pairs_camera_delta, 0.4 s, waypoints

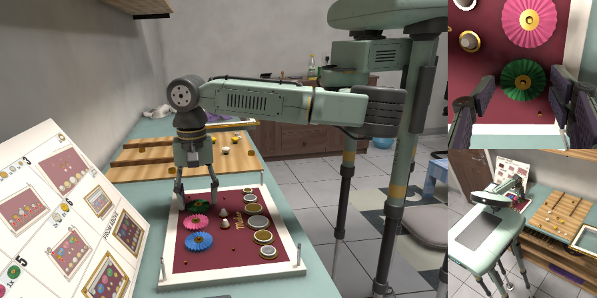R -61 114 676, 5 94 35, -99 8 -7, 62. Base. Camera 383, -5 -94 -35

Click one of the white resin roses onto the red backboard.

position x=-5 y=-70 z=+10 grip=-22 | base forward=+0 left=+0 turn_left=+0.0
